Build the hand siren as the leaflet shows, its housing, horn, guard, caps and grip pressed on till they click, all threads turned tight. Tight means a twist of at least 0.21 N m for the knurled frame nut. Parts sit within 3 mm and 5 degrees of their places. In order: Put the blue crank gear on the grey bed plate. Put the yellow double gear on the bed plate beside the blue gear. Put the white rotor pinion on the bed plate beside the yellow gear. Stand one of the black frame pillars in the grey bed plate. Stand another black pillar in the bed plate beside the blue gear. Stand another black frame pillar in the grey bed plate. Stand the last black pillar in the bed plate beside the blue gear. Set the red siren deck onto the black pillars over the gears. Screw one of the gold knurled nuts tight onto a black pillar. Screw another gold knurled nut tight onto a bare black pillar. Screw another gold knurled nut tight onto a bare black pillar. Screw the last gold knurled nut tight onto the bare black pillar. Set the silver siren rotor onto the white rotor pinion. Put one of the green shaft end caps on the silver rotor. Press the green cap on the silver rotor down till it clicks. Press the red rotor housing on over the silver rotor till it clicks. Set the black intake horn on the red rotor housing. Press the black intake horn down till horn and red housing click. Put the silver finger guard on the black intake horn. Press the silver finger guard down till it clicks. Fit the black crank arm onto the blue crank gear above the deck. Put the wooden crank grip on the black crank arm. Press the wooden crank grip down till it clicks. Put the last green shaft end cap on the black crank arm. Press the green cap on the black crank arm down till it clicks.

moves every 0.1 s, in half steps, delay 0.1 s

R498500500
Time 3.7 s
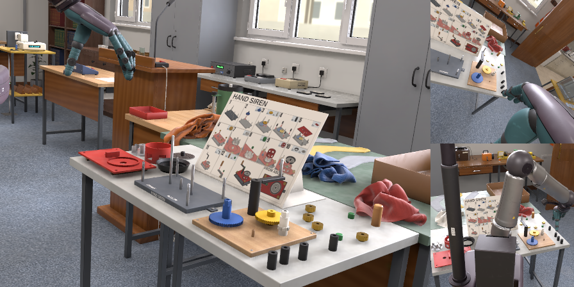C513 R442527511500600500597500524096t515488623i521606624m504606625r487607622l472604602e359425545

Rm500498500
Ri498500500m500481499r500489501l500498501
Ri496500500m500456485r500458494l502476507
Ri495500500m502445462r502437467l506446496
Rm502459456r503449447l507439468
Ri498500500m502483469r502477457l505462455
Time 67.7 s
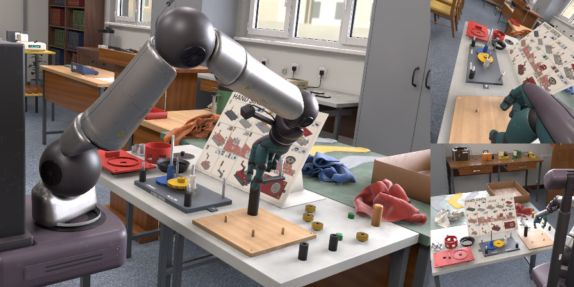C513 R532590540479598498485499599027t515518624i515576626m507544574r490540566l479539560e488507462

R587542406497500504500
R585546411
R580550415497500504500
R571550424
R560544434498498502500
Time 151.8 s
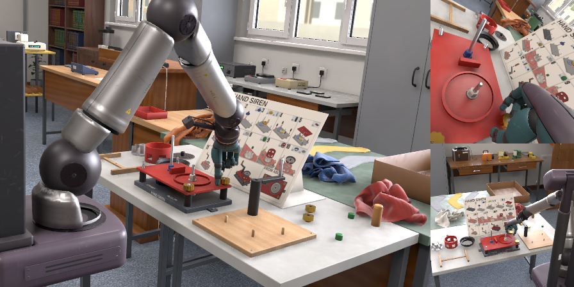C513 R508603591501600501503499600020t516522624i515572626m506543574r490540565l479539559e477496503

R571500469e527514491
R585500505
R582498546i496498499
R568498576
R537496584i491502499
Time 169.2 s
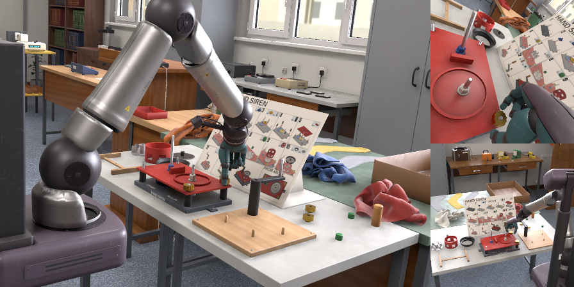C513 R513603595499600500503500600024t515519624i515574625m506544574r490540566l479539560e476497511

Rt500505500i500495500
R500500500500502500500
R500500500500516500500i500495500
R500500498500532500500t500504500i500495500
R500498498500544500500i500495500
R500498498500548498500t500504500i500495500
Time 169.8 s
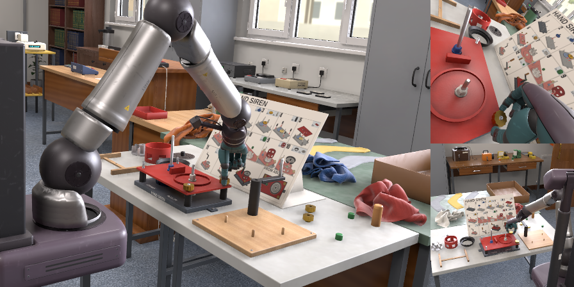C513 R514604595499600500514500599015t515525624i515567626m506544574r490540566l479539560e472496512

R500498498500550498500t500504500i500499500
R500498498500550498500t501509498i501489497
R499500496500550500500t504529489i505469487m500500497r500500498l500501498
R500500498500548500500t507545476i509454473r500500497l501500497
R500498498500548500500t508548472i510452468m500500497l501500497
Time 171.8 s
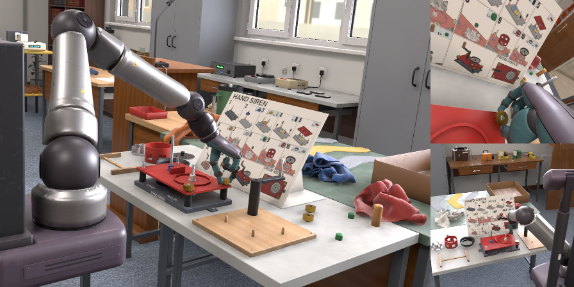C513 R513604595500600501596500527006t503534621i518564624m507545563r490542556l478542551e420508548

hold
R499496496t520532486i504464482
Rt505508499i500491498
R499496496t500499500i500502500
Rt501497500i500504500
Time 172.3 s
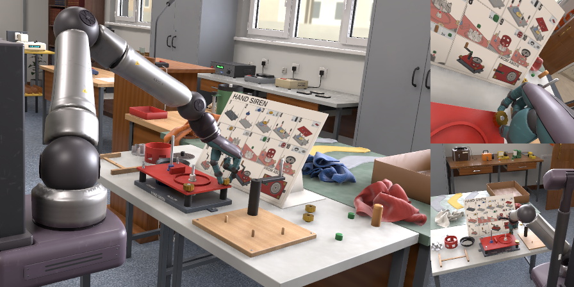C513 R514604596500600501596500527007t501532622i518564625m507545563r490542556l478542551e420508548

Rt503492500i500508500m500500501r500500501l500500501
R500496498t508480501i498518501m500499505r500500503l500498504
R502480498t510483502i497518501m500499506r500499504l501497504
R509458495t509490502i498508500m500500506r500498507l500499504
R529440488t505499501i498497500m500500506r500500504l500500502
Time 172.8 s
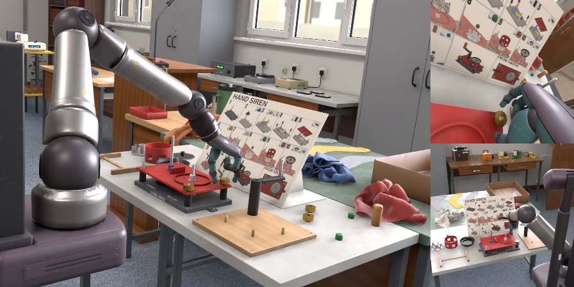C513 R514602595499600501596500527035t510514623i516584626m507544568r490542559l478539554e420507547

R552434481500498500500t503501501m500499505r500500504l500500502
R571438475500490500500r500500502
R581446474500480500500r500500502l501500502
R581456472500470500500m500500501r500500502
R579462472500462500500l500500502
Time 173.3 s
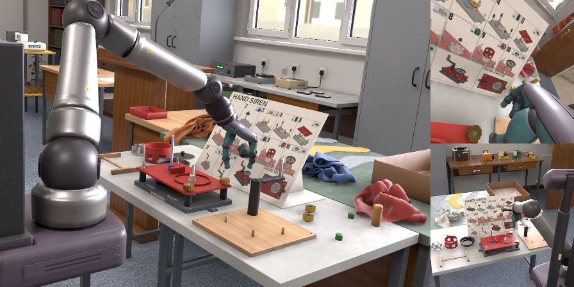C513 R526590591499600500594501534032t515514625i515579626m507543574r490541565l479540557e433500540

R575466472500456500500r500499501
R575472470502454500500
R575480468502454500500l501500501
R576488466502454498500e595500456
R578498466502454498500
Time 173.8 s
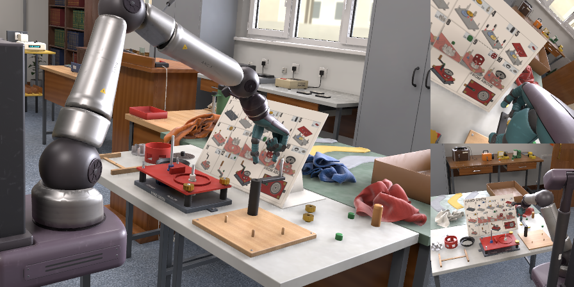C513 R543584586499600500578501562032t515514625i515579626m507543574r490540566l479539559e455495527

R576510464502454498500
R572522463500454500500
R568532461500454500500
R564540464500454500500
R558550466502454500500
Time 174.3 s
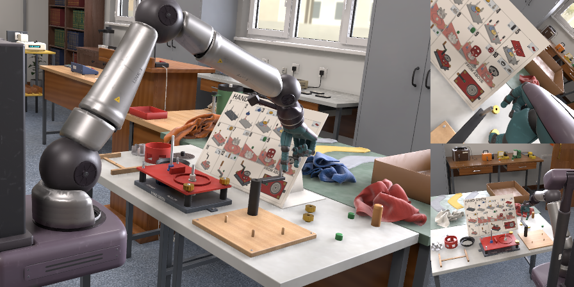C513 R559588578499600499553501585032t515514625i515579626m507543574r490540566l479539559e475501521

R551558469502454500500
R541566475502454500500
R532572480500454498500
R523574487500456498500
R511566493500462500500
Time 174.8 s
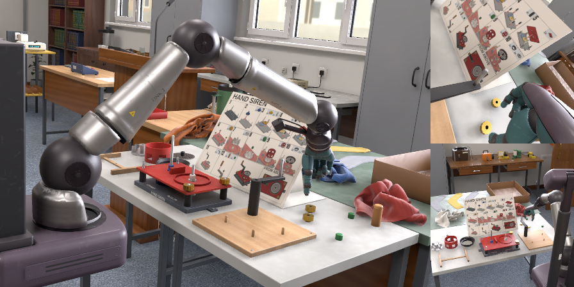C513 R569602573500600499520501598032t515514625i515579626m507543574r490540566l479539559e494514517

R505554495500470500500
R499532496
hold
hold
hold
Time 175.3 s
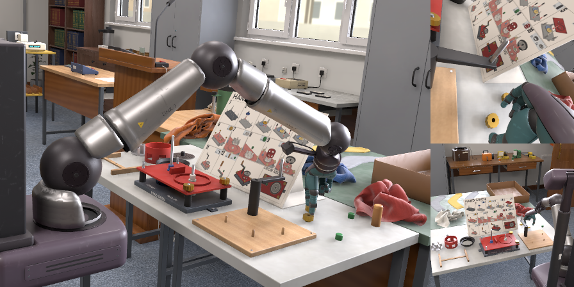C513 R570611572500600499504501600032t515514625i515579626m507543574r490540566l479539559e499519517

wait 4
R498498500
hold
hold
R498512500502498500500t500505500i500495500
R498524500502496500500e509516507
R498534498t500505500i500494500
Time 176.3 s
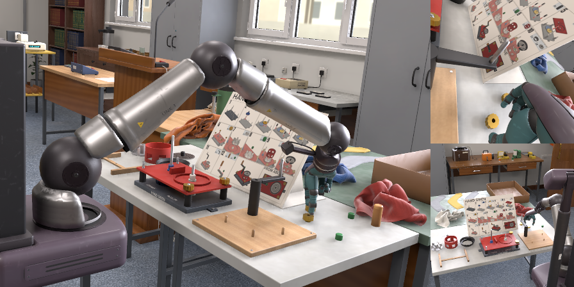C513 R570611573500600500503500600029t515516625i515577626m507543574r490540566l479539559e499520517

R498532500t500505500i500493500
R498524500t500505500i500494500
R500516498t500505500i500493500
R500508498t500505500i500493500
Rt500505500i500493500
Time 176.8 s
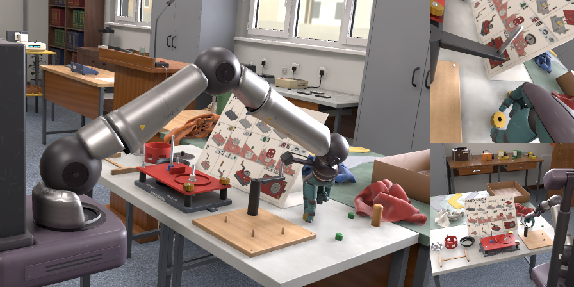C513 R570617573500600500502500600017t515523625i515567626m507543574r490540566l479539559e501523518

Rt500506500i501493500
Rt501505499i501494499
Rt501511497i502489496m500500498r500500498l500500498
Rt502518494i503483493m500500497r500500497
Rt502519494i503483493m500500497r500500497l500500497
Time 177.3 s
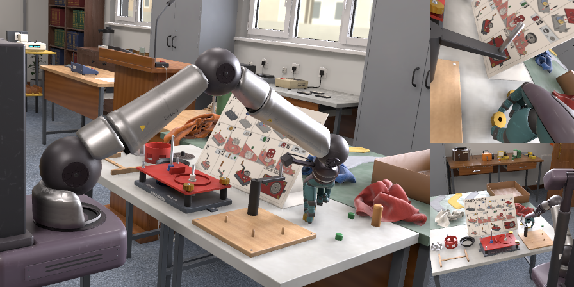C513 R570618573500600500502500600013t515525625i516563626m507543573r490540565l479540558e501523518

R498494498500498500500t502520494i502482494m500500497r500500497
R498476500500494500500t502519495m500500497r500500497l501501498
R496454502500490500500m500500497r500500497l501501498
R490428513500484500500i503482494m500500497r500500497l500501498
R479412525500478500500
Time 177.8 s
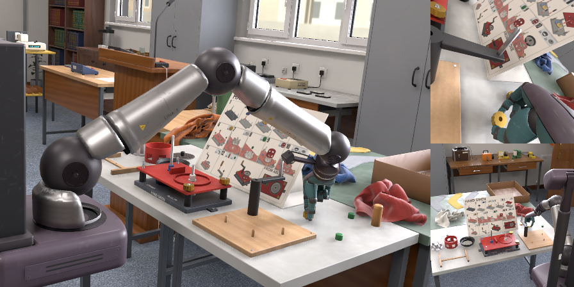C513 R570613573500600500498500600012t515526624i515563626m507544569r490540561l479540555e500521518

R466404549500472500500m500500497r500501497l500500498
R452410567500468500500
R439422588500466500500m500500497l500501498
R430438598500466500500
R422450603500468502500t503519495m500501498r499501499l500501499e478508551
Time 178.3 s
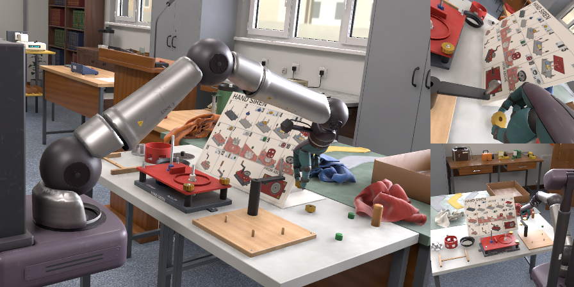C513 R561595586500600500477500597012t515526624i515563626m507544564r491541557l478541552e495518522

R418458601500468502500
R412464598500466500500
R405470593502466500500r500501499l500500499
R398478587502466500500
R391486580502468502500
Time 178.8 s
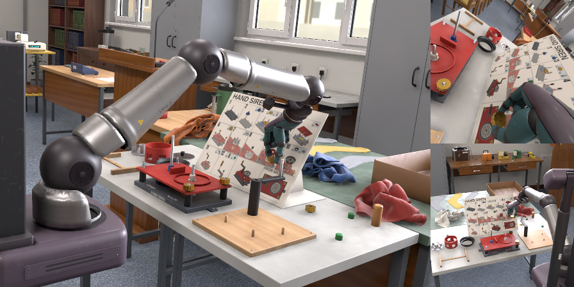C513 R542587608500600500453500588012t515526624i515563626m507545563r490542556l478542551e490520533

R386494575500468500500
R382502567500466500500
R379508562500466500500
R378512556500466502500e459504540
R375516550500468502500
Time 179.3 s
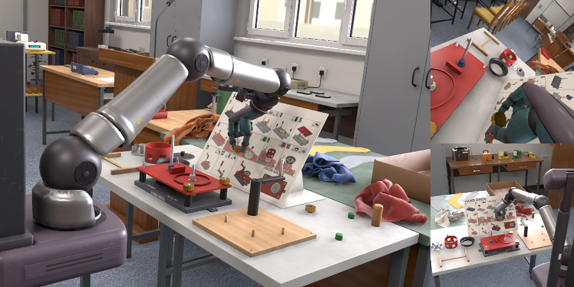C513 R517587624500600500432500574012t515526624i515563626m507545563r490542556l478542551e482519541

R375518548500468500500
R375520546502468500500
R381520545502468500500
R392518540500470500500
R406514534500474500500
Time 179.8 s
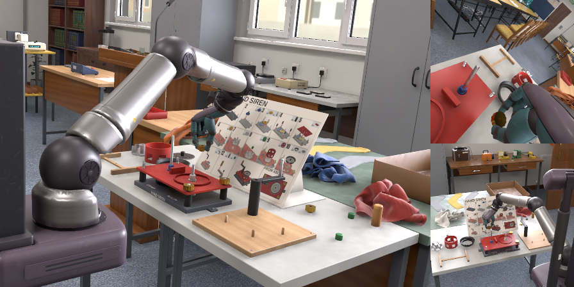C513 R491591635500600500417500555012t515526624i515563626m507545563r490542556l478542551e473521549

R429514525500480500500
R450514516502486502500
R473510507
hold
R498498498500500500500
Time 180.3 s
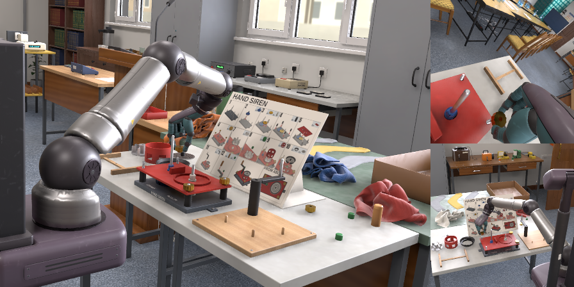C513 R478595640500600500410499544012t515526624i515563626m507545563r490542556l478542551e470523552

hold
hold
R499504496
R498510496
R498514496
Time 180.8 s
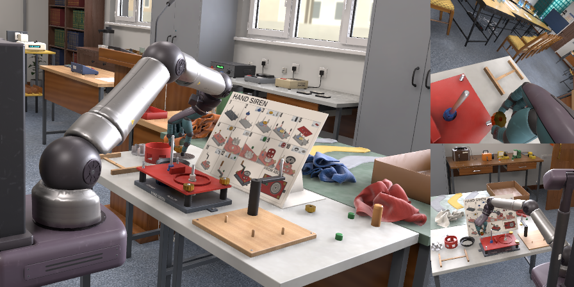C513 R478595640500600500410500544012t515526624i515563626m507545563r490542556l478542551e470523552

R498516496500500498500
R499514496
R499514496
R500512498
R500514498
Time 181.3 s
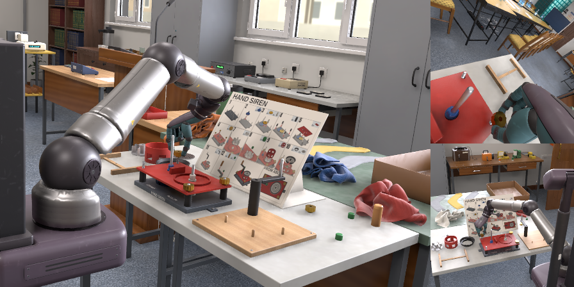C513 R477599640500600500410500544012t515526624i515563626m507545563r490542556l478542551e470524553

R500514498
R499514496
R499512496
R499508496
R500504498
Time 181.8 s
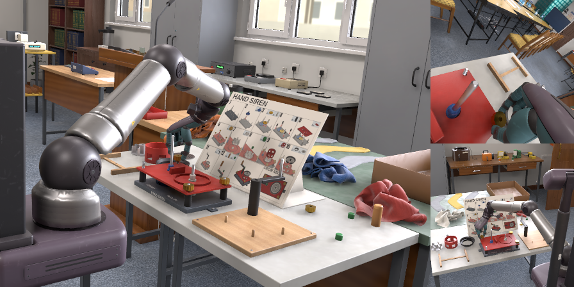C513 R477602640500600500410500544012t515526624i515563626m507545563r490542556l478542551e471525553

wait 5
R501498496
hold
hold
R501496496t501514497i502486496r500501500
R501494494t501505499i501495499r500501500
R493494489t500499500i500501500r500499500
R487494479t500496500i500503500r500499500
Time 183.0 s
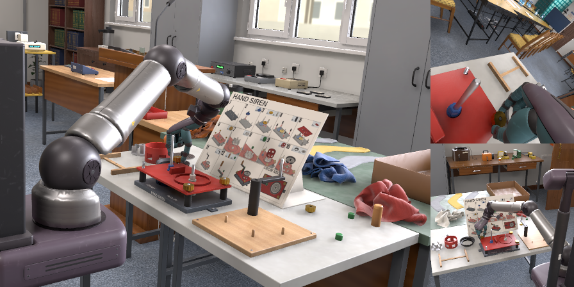C513 R478603640500600500410500544013t515527624i515565626m507545563r490543556l478542551e471525553

R495496458t500494500i500504500
R513498446t500493500i500507499m500501503r500499504l500498504e501466474
R546500466t500498500m500498507l500499503
R566500508i500503500m499499508r500499507l501498506
R555500552t500502500m499499507l501500503
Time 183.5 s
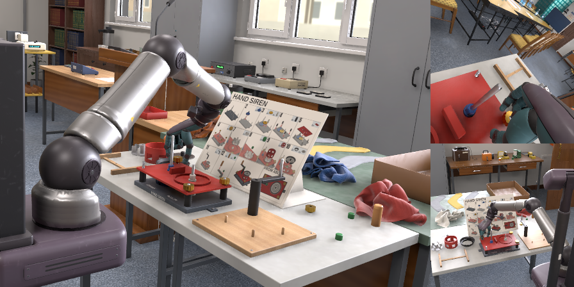C513 R481602633501600500410500544022t515520624i515572625m507544568r490541560l478540554e472522550

R528500577r500499504l500500503
R489500588i494496499m500500503r500500502l500500502
R452500585i488494498r500500502
R423502532i493486498
R411494481502502500500i499497500l501500501
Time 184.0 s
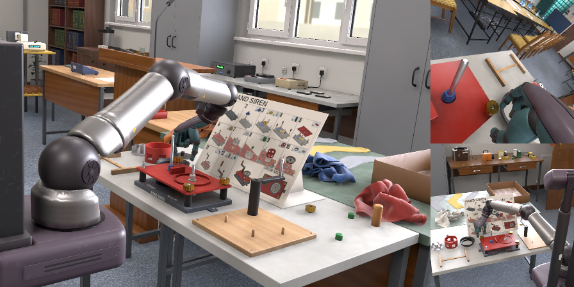C513 R480603647500600499410500543021t515522624i515572625m506543574r490540565l478540558e471534559

R436490438i501500500r500500501
R471496417i501501500
R516498415t515506501l500499501e504442453
R548498429t525512502
R580500476t511509499
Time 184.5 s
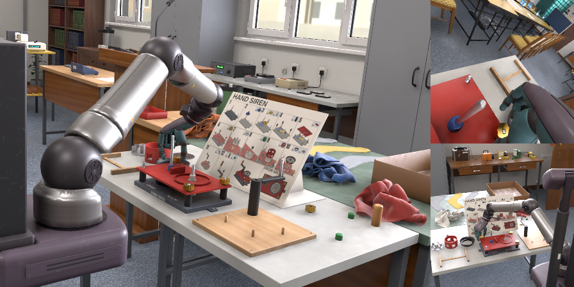C513 R473602634500600500410500543023t513519625i515571625m506543574r490540566l479539559e469518549

R589504517t501502500
R563502554t496499500
R530498575
R489498586i494496499
R452498585i488495499
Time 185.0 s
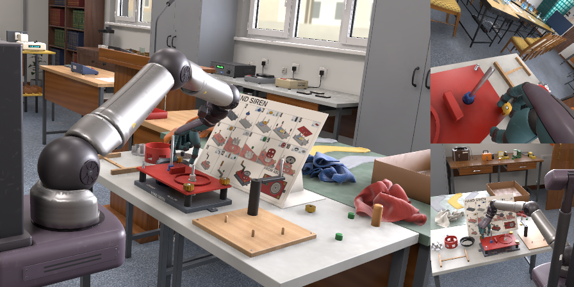C513 R483602638498600499409499541026t516522624i526584627m506543574r490540566l479539560e473533556

R423502530i494486498
R411494481i499497500
R436490438i501500500
R469494417e483414448
R514498416t515506501
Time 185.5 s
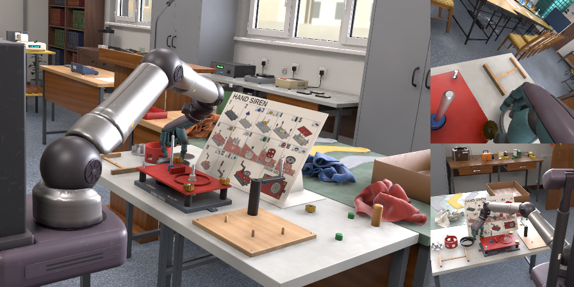C513 R472603642501600501410500544027t497515622i515571625m506543574r490540566l479539560e468522553

R548498429t524512502
R584500475t511509500
R591504517t501502500
R563502554t497499500
R528500577
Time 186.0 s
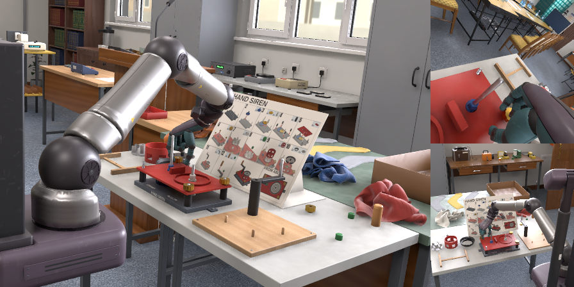C513 R483603634499600499410499543020t518523624i519573626m506543574r490540566l479539560e474525552

R487500588t498499500i494498500
R451498587i488498499
R420498556t499500500i479492498
R412500489i494494499
R436490438i500499500e466402454
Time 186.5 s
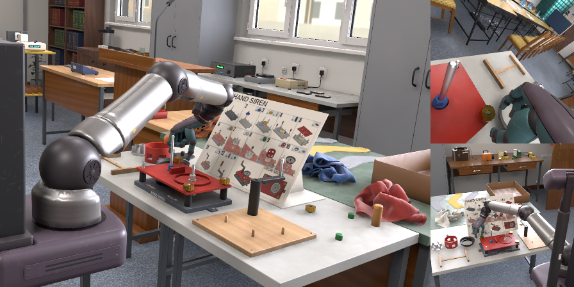C513 R476603647500600499410500543020t515522624i514572625m506543574r490540566l479539560e469530558

R471492415i501500500e481410446
R517498415t513503501
R555500425
R581510468t525504502
R589506517t506501500
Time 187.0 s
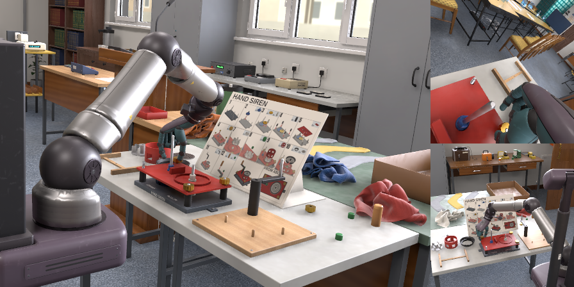C513 R476602632501600501410500543020t515522624i515572625m506543574r490540566l479539560e470519549

R564502556t499500500
R528498575t495499500
R489498586
R452496585i488496499
R424500536i491485498
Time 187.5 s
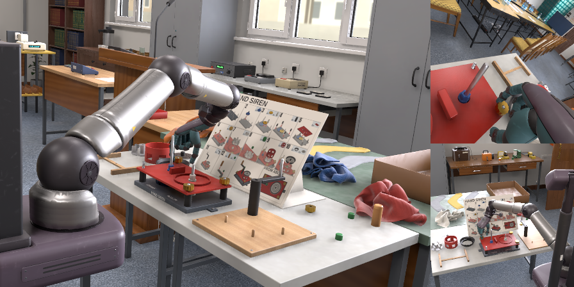C513 R483602643500600500409500542023t516522624i518577626m506543574r490540566l479539560e472535558

R411494481i498497500
R436490438i501500500
R471494417e483414448
R516496415t515506501
R548498429t524512502
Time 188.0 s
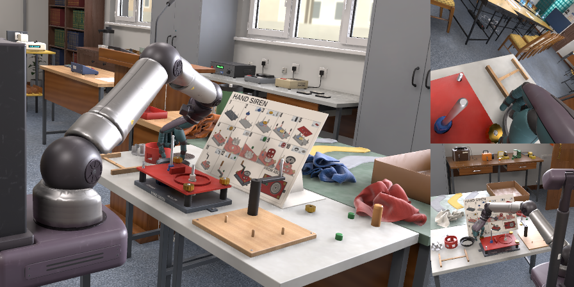C513 R472603638500600500410500543032t502511624i515572625m506543574r490540566l479539560e468519551

R582500476
R589504517t501502500
R563502554t497499500
R529498571t496499500
R491500554
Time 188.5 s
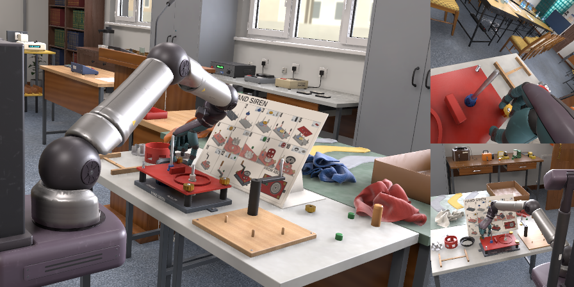C513 R483603635498600498409499541022t517522624i523576626m506543574r490540566l479539560e474529554

R459498527i488492499
R454500488i495485499
R467492480i498492499
Ri500498500
Ri500501500
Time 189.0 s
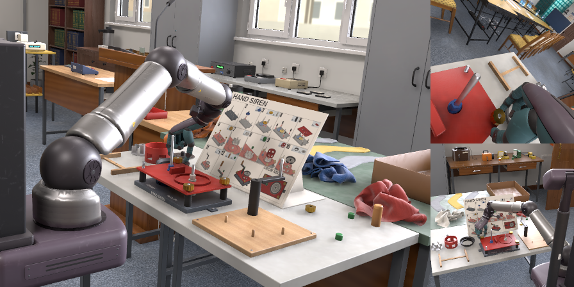C513 R478603640500600500410500544019t515522624i514569625m506543574r490540566l479539560e471525553

Ri500502500
hold
hold
Ri500501500
R498498496
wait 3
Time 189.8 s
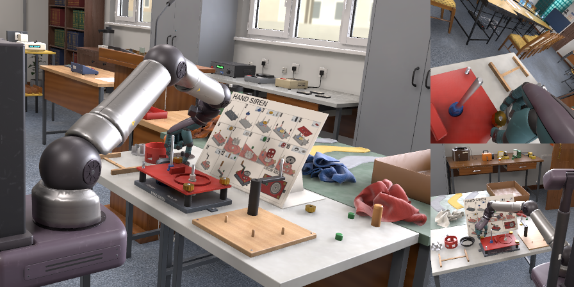C513 R478603639500600500410500544020t515522624i515572625m506543574r490540566l479539560e471525553

hold
R491498495
R486500488
R494500465
R514500448
R546500466e515496488
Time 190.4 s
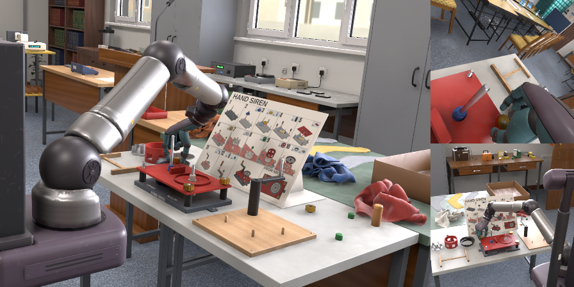C513 R477603635500600500410500544020t515522624i515572625m506543574r490540566l479539560e470521550

R565500506
R555502552
R530500577
R491500588i495495499
R454500568i495483499
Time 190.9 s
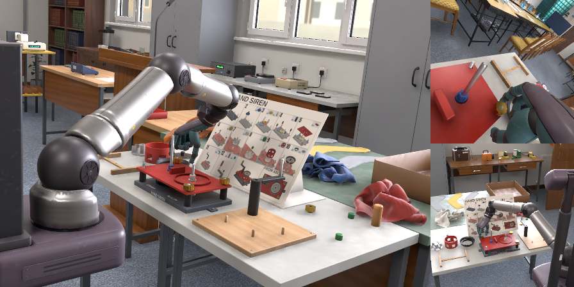C513 R484603643500600500410500543022t515522624i515576626m506543574r490540566l479539560e473534557

R416494519i499493499
R408490477i499499500
R436492440i500501500
R472498419
R516500415t515506501
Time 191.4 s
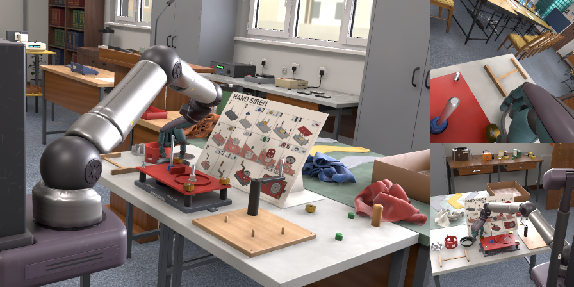C513 R472603641501600501410500544026t493516621i515571625m506543574r490540566l479539560e468522553

R551502427t526508503
R577506472t522513500e532522500
R591504517t504503500
R563502554t497499500
R530500577
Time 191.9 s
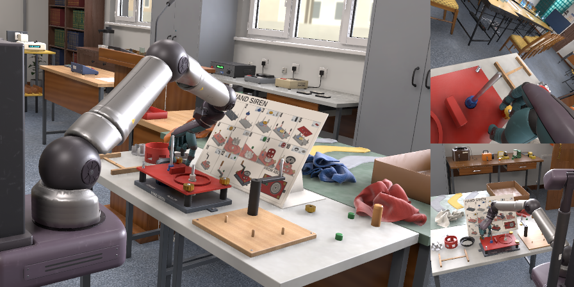C513 R483603635498600499409499542022t519523624i521578626m506543574r490540566l479539560e473526552

R491500586t496498500
R454500564i495483498
R416494519i499494499
R408490477i500499500
R436492440
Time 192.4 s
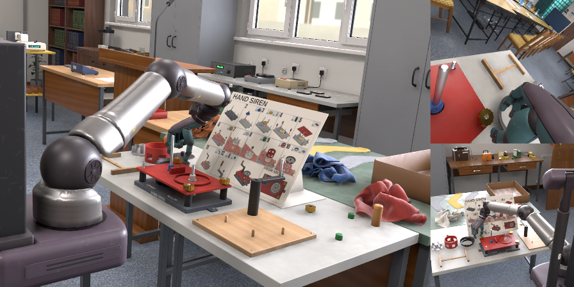C513 R474603646500600500410500544022t512520624i515571625m506543574r490540566l479539560e469530557

R472498419t503502500i500501500
R516500415t515507501
R551502427t526510503e520476469
R577506472t523513500
R589502517t504503500
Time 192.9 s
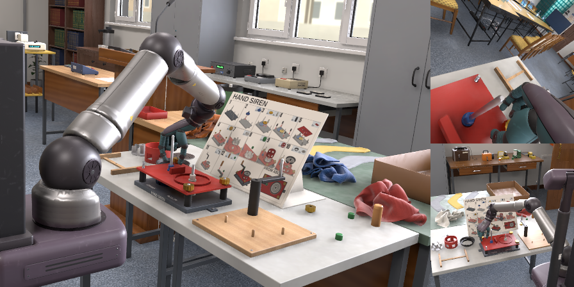C513 R478603632500600501410500544019t519523624i515572625m506543574r490540566l479539560e470519549

R563502554t497499500
R529500573t494497500
R490500566t496498500i495496500
R460498547i489496499
R456498522i483491499
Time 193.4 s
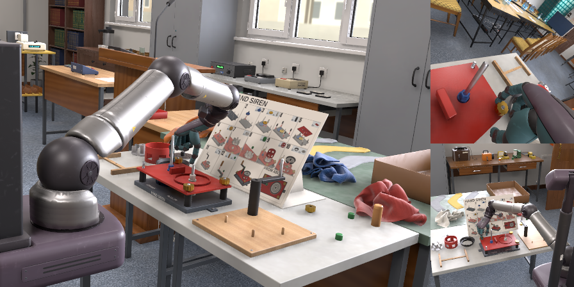C513 R481603642499600500409500542023t515522624i519576626m506543574r490540566l479539560e472531556

R471500481
R489492475i499499500
hold
Ri501501500
hold
